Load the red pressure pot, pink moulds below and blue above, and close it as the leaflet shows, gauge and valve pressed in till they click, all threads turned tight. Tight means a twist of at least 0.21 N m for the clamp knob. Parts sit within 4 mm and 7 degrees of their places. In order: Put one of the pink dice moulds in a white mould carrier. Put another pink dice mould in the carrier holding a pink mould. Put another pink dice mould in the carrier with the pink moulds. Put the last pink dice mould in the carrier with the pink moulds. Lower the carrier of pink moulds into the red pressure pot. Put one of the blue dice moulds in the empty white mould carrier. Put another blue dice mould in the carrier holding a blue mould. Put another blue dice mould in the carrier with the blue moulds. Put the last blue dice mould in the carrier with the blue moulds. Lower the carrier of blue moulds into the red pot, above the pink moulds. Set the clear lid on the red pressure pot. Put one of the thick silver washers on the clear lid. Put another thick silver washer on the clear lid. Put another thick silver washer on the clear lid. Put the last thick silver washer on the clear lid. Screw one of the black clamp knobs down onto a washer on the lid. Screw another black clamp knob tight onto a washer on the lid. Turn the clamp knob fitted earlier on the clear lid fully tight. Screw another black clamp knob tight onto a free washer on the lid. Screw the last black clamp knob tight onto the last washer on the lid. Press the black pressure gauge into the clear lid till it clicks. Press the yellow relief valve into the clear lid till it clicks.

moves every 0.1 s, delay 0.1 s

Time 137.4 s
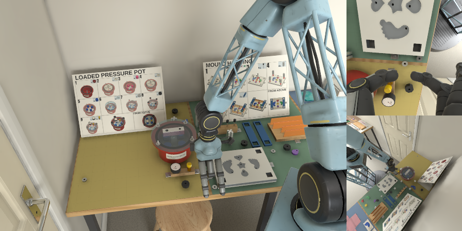C539 R520729443500600500514500401028t500473658i530624657m500525660r470625657e571556442

R502498499
hold
hold
R500500500501501500500
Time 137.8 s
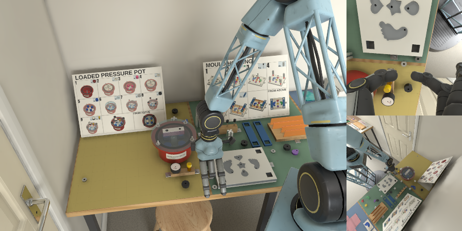C539 R520728443500600500514500401029t500473658i530624657m500525660r470625657e572555441

hold
R500500500500500500500
hold
hold
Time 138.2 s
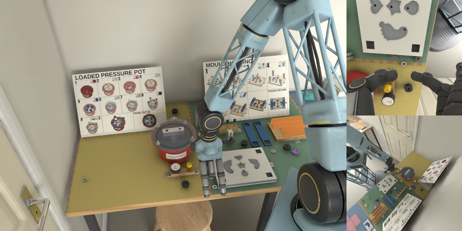C539 R521728443500600500514500401029t500472658i530624657m500525660r470625657e571555441

R499511500
R499523500
R499529500
R500526500
